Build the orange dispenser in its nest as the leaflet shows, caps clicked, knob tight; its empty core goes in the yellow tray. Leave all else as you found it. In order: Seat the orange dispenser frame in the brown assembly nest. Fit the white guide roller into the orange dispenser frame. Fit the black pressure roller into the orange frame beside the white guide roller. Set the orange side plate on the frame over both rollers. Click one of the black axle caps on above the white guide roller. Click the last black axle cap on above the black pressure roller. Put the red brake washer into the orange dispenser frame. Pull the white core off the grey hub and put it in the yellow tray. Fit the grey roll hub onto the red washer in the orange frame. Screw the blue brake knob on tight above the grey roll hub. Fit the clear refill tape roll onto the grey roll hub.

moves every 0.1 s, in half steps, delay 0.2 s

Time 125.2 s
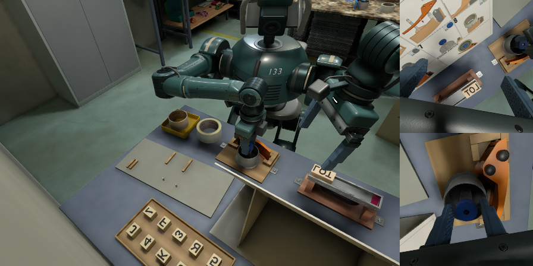C544 R528650382500600501558499581037e464607420 L553600338474597499494500600110e625587365

hold
hold
R500500500500508500500e500492502
R500500500500546500500e499486504
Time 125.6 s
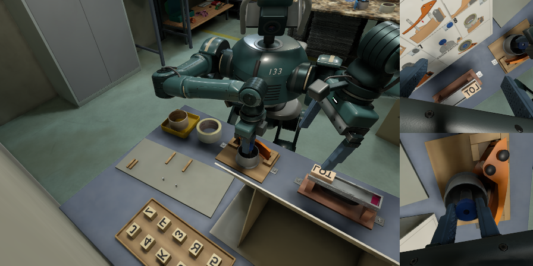C544 R528650382500600501558499581028e464607420 L553600338474597499494500600110e625587365

R500500500500588500500
R500500500500608500500
R500500500502612500500
R500500500502612500500
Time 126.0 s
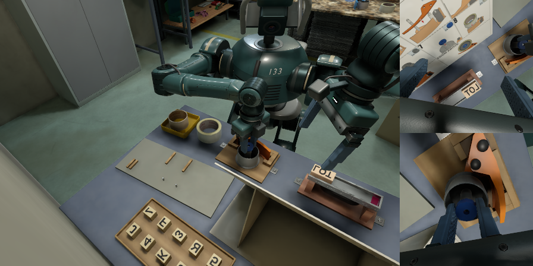C544 R528650382500600501587499549028e464605421 L553600338474597499494500600110e625587365

R500500500500614500500e502476508
R500500500500614500500
R500500500502614500500
R500500500502614500500
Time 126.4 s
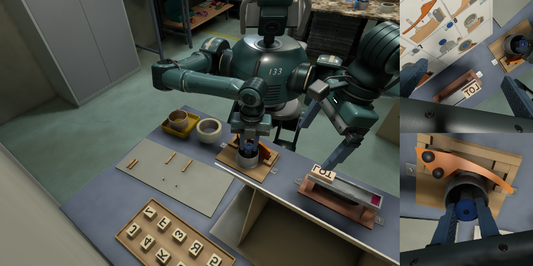C544 R528650382500600501595500469028e465601422 L553600338474597499494500600110e625587365

R500500500502614500500e506472509
R500500500502614500500
R500500500502614500500
R500502500500614502500
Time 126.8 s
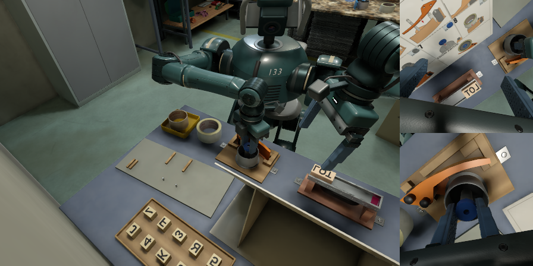C544 R528650382501600501530501405028e466595424 L553600338474597499494500600110e625587365

R500502502500614502500
R500502502502614500500e508470511
R500502500502614500500
R500502500502612500500
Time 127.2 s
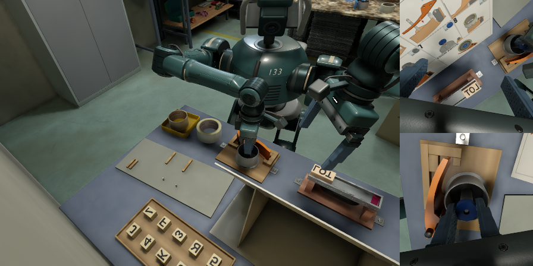C544 R528650382500600501449501414028e467589426 L553600338474597499494500600110e625587365

R500502500502612500500
R500502502502614500500e517466515
R502502502502614500500
R502502502500614502500
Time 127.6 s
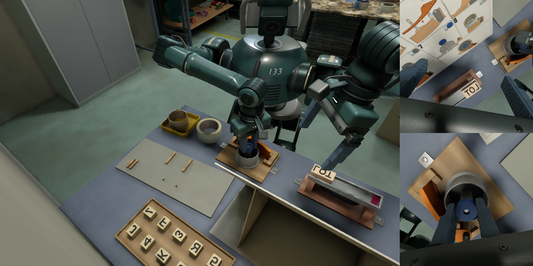C544 R527650382501600501402501480028e470582429 L553600338474597499494500600110e625587365

R500502500500614500500
R500502500500612500500
R500502500500612500500
R502502500500614500500e532464518
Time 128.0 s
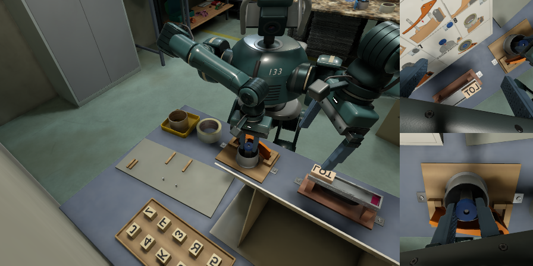C544 R527650382500600501420499560028e475576432 L553600338474597499494500600110e625587365

R502502500500614500500
R502502500500612500500
R502502500500612500500
R502502500500614500500
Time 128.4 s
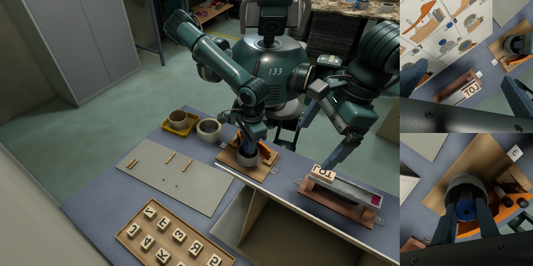C544 R527650382500600501480499598028e480570434 L552600338474597499494500600110e625587365

R502502500500606500500
R500502500500568500500
hold
hold
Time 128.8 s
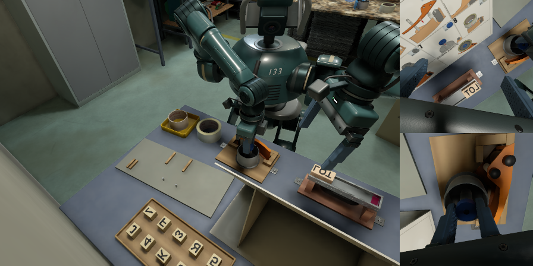C544 R527650382500600501557499582028e490563439 L553600338474597499494500600110e625587365

hold
R502502498500498500510
hold
R500502500
hold
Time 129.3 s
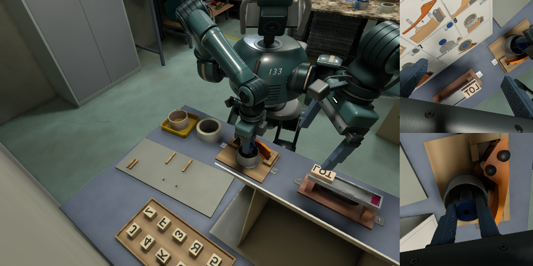C544 R528650382500600501559499581034e490563439 L553600338474597499494500600110e625587365

R500500500500474500500
R500498500500430500500
R500498500500400500500
R500500500500388500500 L500500500
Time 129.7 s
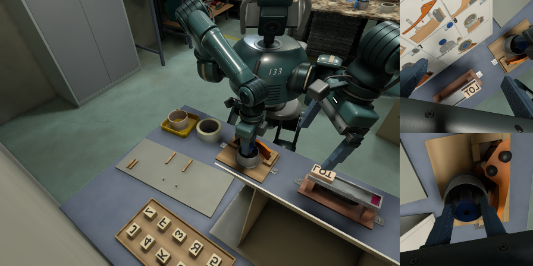C544 R528650382500600501546499589038e487565438 L553600338474597499494500600110e625587365

R500500500500386500500
R500500500500388498500
R500500498500388498500
R500500500500388500500e473530485
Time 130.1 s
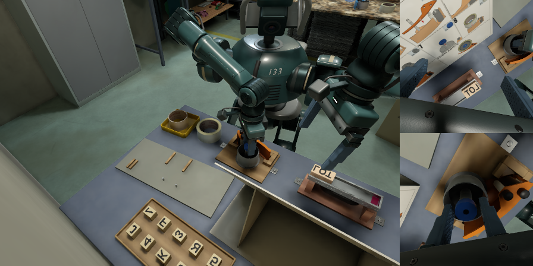C544 R528650382500600501467499594038e478572433 L553600338474597499494500600110e625587365

R500500500498386500500
R500500500498386498500
R498500500500388498500
R500500500500388500500
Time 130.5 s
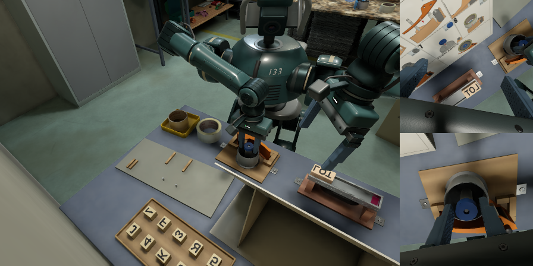C544 R528650382501600501408500538038e472579430 L553600338474597499494500600110e625587365

R500500500500386500500e487528488
R500500500500386500500
R500500500498388500500
R500500500498386498500
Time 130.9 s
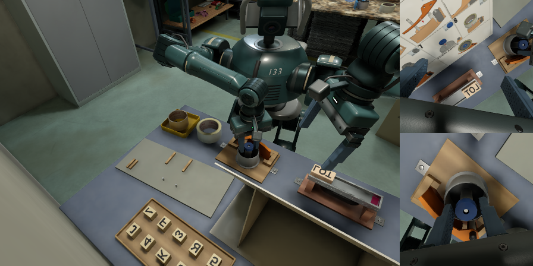C544 R528650382501600502410501457038e469586427 L553600338474597499494500600110e625587365

R500500500500386500500
R500500500500386500500
R500500500500386500500e494524491
R500502500500386500500
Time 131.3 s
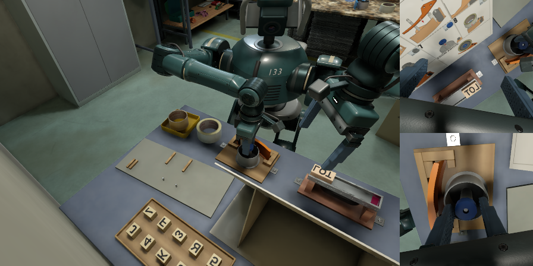C544 R528650382500600501471501404038e466593425 L553600338474597499494500600110e625587365

R500502500500388500500
R500500498500388498500
R500500500500386498500
R500500500500386500500e497518495
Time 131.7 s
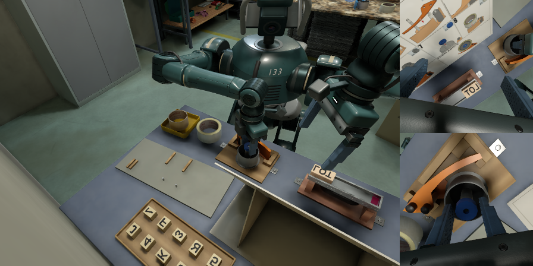C544 R528650382500600502543501410038e465597423 L553600338474597499494500600110e625587365

R500500500498386500500
R500500500498388500500
R500500500500386500500
R500500500500386500500
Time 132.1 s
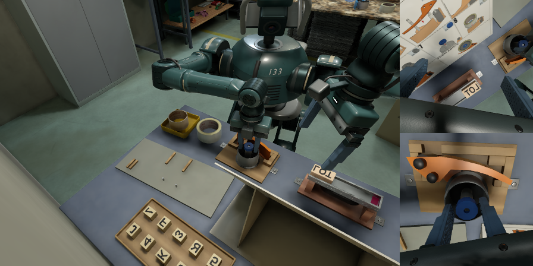C544 R528650382500600501598500481038e464602422 L553600338474597499494500600110e625587365

R500500500500386500500
R500500500500386500500
R500500500500410500500
R500500500500456500500
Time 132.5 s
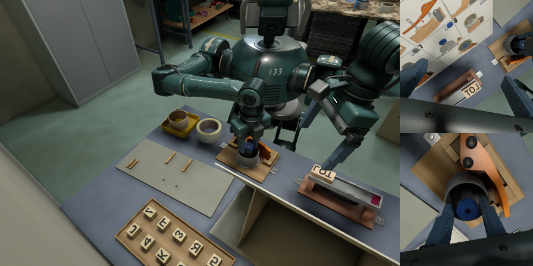C544 R527650382500600501580499560038e464607420 L553600338474597499494500600110e625587365

hold
hold
hold
R500502502500500500480e498494502
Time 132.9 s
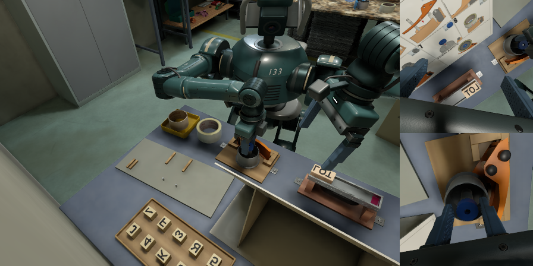C544 R528650382500600502558499581038e464608420 L553600338474597499494500600110e625587365

hold
hold
hold
R500498500500508500500
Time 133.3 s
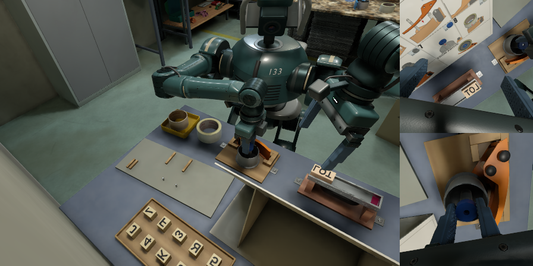C544 R528650382500600502558499581028e464607420 L553600338474597499494500600110e625587365

R500498500500548500500
R500500500500590500500
R500500500500608500500
R500500500500612500500
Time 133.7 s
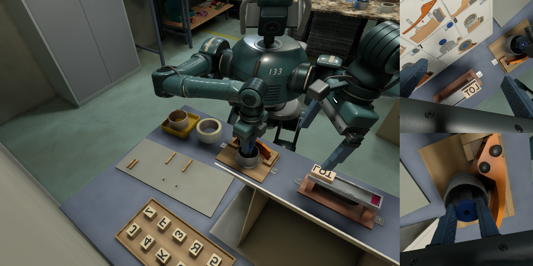C544 R528650382500600501582499558028e464606420 L553600338474597499494500600110e625587365

R500500500500614500500e503474505
R500500500502614502500
R500500500502614502500
R500500500500614500500
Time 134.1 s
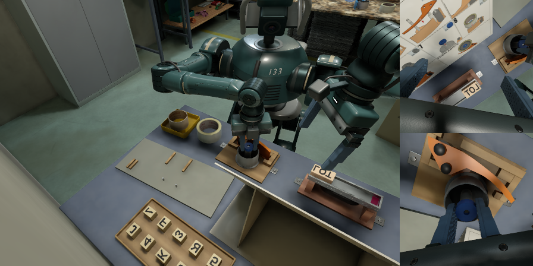C544 R528650382500600501598500478028e464601422 L553600338474597499494500600110e625587365

R500500500500614500500
R500500500502612500500e506472509
R500500500502612500500
R500500500502614502500
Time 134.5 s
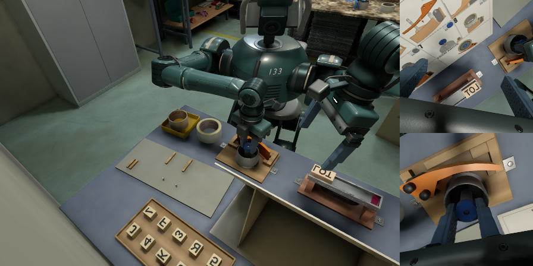C544 R528650382501600501550501413028e465597423 L553600338474597499494500600110e625587365

R500500502502616500500
R500500502500614500500
R500500502500612500500
R502500500502614500500e514468509
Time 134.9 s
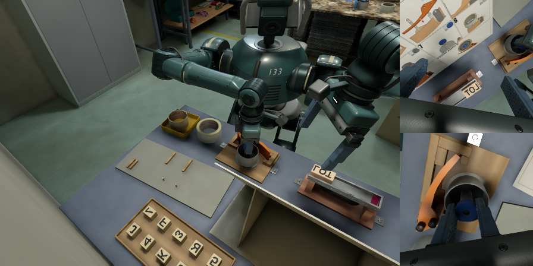C544 R528650382501600501468501405028e466591425 L553600338474597499494500600110e625587365

R502500500502614500500
R502500500502614500500
R500500500502612500500
R500500500502614500500e517466515
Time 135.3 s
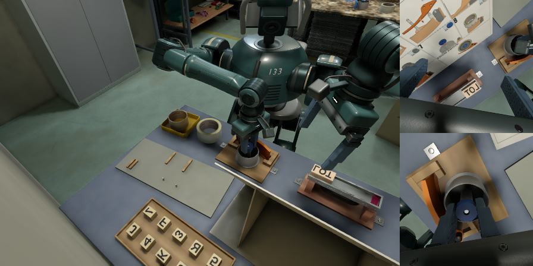C544 R528650382500600501408501460028e469585427 L553600338474597499494500600110e625587365

R502500500500614500500
R502500500500614500500
R502500500500612500500
R500500500500614500500
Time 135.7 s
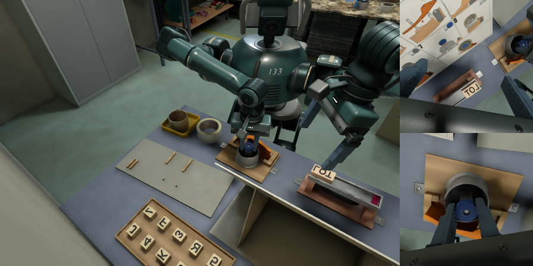C544 R528650382500600501409500541028e473578430 L553600338474597499494500600110e625587365

R502500500500614500500
R502500500500614500500e534464520
R502500500500612500500
R502500500500614500500
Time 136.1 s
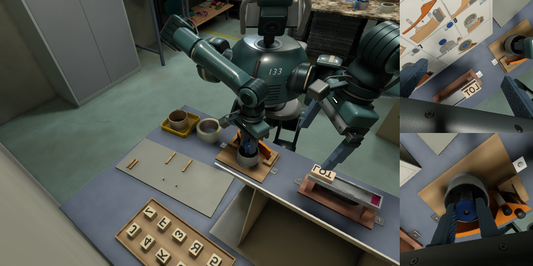C544 R528650382500600502470499595028e480571434 L553600338474597499494500600110e625587365

R502502500500614500500
R502502498500608500500
R504502499500570500500
R504502499
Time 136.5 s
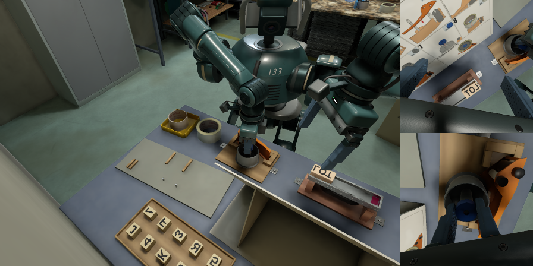C544 R527650382500600501547499588028e487565438 L552600338474597499494500600110e625587365

hold
hold
R504502499500506500510
hold
hold
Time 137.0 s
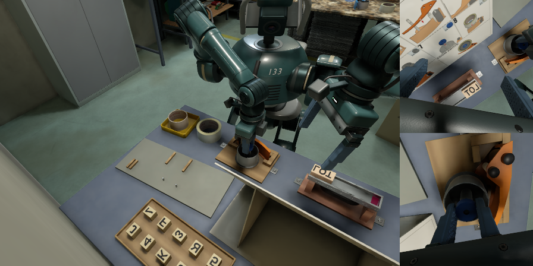C544 R527650382500600501556499583028e489564438 L553600338474597499494500600110e625587365

hold
R498500500500478500500
R498500500500436500500
R500500500500404498500
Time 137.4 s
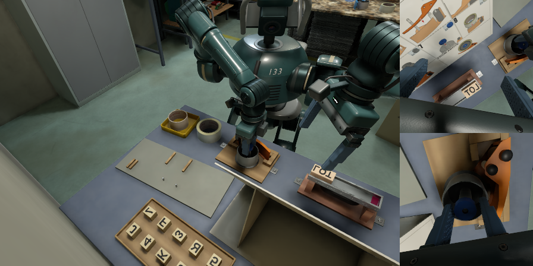C544 R528650382500600501557499582038e489564438 L553600338474597499494500600110e625587365

R500500500500394498500
R500500500500394500500
R500500500500396500500
R500500500500394500500
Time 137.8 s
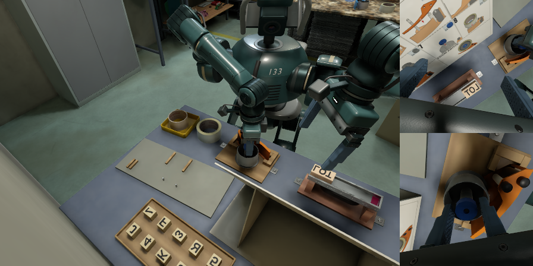C544 R528650382501600501492499600038e480570434 L553600338474597499494500600110e625587365

R500500500500394498500
R500500500500418498500
R500500500500460500500
hold
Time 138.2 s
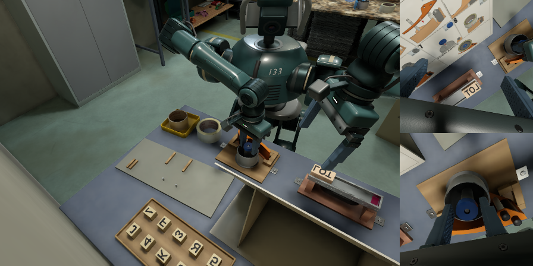C544 R528650382501600502425500566038e474577431 L553600338474597499494500600110e625587365

hold
R500500500500500500500
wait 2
R498500498
R496500499500500500480
hold
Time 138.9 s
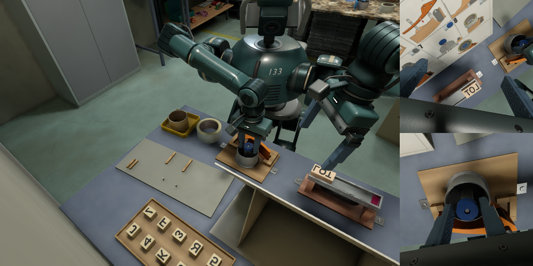C544 R528650382501600502419499558038e474577431 L553600338474597499494500600110e625587365

hold
hold
R500500500500508500500
R500500500500544500500e514482509
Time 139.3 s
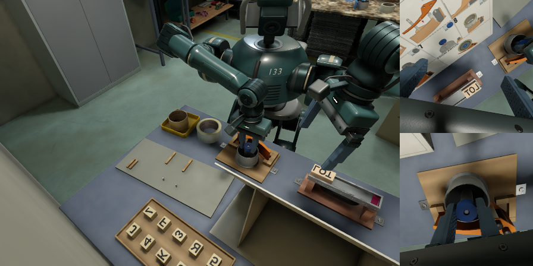C544 R527650382501600502419499558028e473577431 L553600338474597499494500600110e625587365

R500500500500584500500
R500500500500606500500
R500500500500604502500
R500500500500568502500
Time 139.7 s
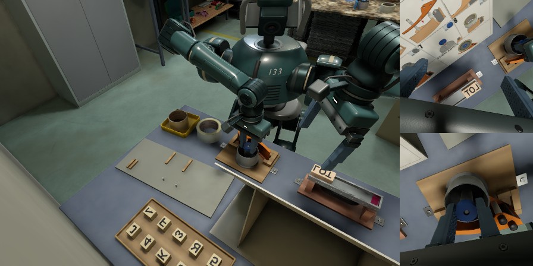C544 R527650382501600501438499578029e476574432 L553600338474597499494500600110e625587365

hold
hold
hold
R500500500500506500510
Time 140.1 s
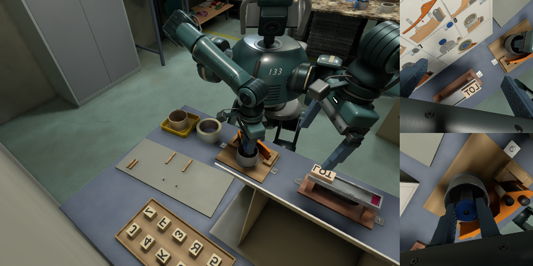C544 R527650382500600501480499598028e480570434 L553600338474597499494500600110e625587365

hold
hold
R500500500
hold
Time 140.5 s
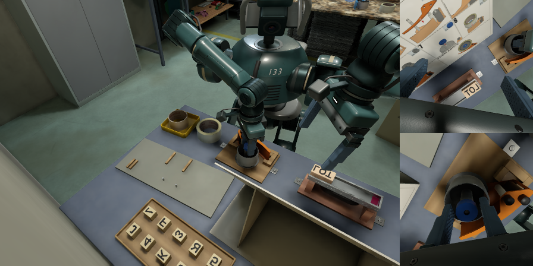C544 R527650382500600501482499598038e480570435 L553600338474597499494500600110e625587365

hold
R500478500
R498454502
R489442514500498500500
R473448530500496500540
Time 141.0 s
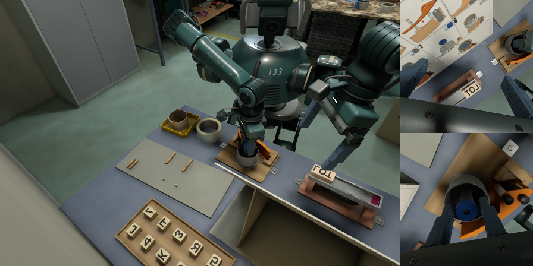C544 R527647382500600501482499598038e480569436 L553600338474597499494500600110e625587365

R455478552500492500540
R440512567500490500540
R435528574500490500540
R435530574500490500540
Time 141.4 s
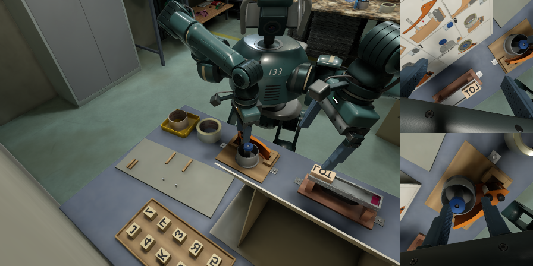C544 R520640390500600501478499598053e470565446 L553600338474597499494500600110e625587365

R435532574500490500540e439504565
R435532574502490500500e444508566
R442530567502492500500
R450526557500492502500
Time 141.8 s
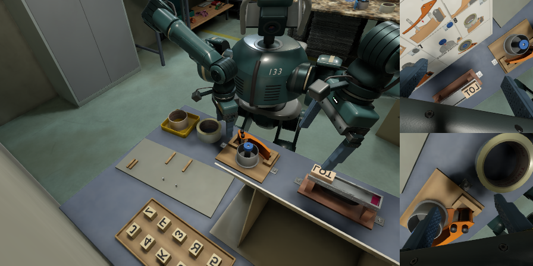C544 R508645404501600500472500596084e460566457 L553600338474597499494500600110e625587365

R465520540500494502500
R478512525
R490506512
hold
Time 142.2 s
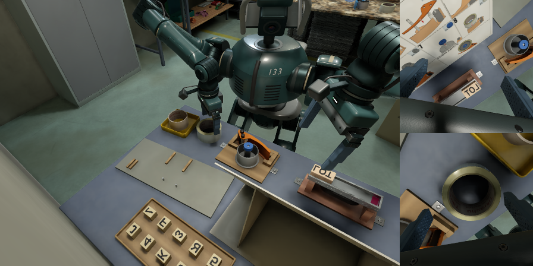C544 R497651417501600501466500594106e449569469 L553600338474597499494500600110e625587365

hold
hold
R500518498
R499536496
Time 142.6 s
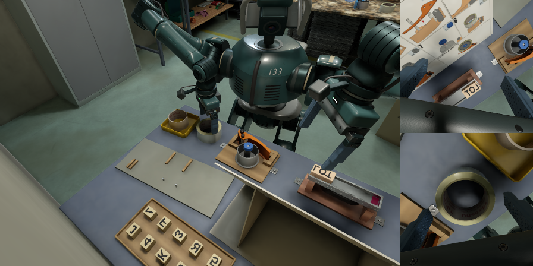C544 R496652418500600501466499594106e449569470 L553600338474597499494500600110e625587365

R500540498
R500530500
R500516500
R500506498500498500500
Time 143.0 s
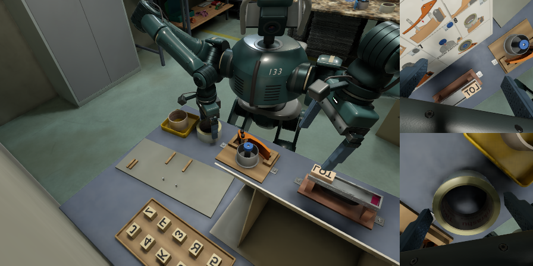C544 R496659418500600501466499594106e449571466 L553600338474597499494500600110e625587365

hold
hold
R500500500500500500483
hold
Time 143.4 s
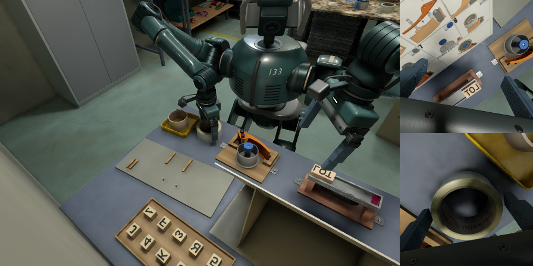C544 R496660418500600501466499594106e449571465 L553600338474597499494500600110e625587365

hold
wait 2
R500500502500500500494
hold
hold
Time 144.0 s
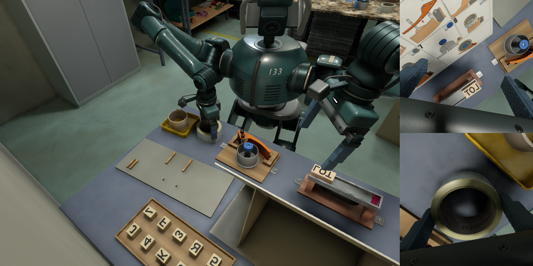C544 R496660418500600501466499594093e449571465 L553600338474597499494500600110e625587365

hold
R504478497
R509456492
R520438476500496500500
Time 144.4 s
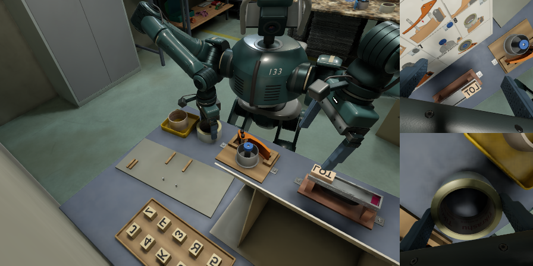C544 R496660418500600501466499594093e449571465 L553600338474597499494500600110e625587365

R535430460500492500500
R543428451500488500500
R548432446500488500500
R555452438500488500500
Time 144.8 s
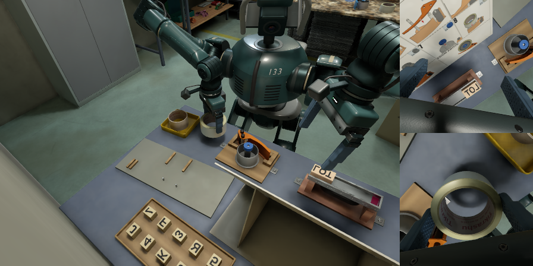C544 R502646412500600501462499592093e452568465 L553600338474597499494500600110e625587365

R562474431500486498500
R565492428500484498500e559502429
R565498428500484500500
R558500433498486500500
